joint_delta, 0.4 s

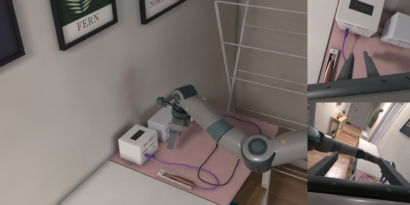R joints 85 18 -40 132 -88 60 6, 352 126 1300, -8 95 -29, 93 18 31, 128. L joints 67 46 -48 66 60 -87 -135, 781 501 889, 31 2 -95, 54 -83 16, 30. Torso joints 656. Camera -134 1446 1890, 62 -59 -52, -71 -70 -6

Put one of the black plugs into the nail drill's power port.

L487476534520542419713500
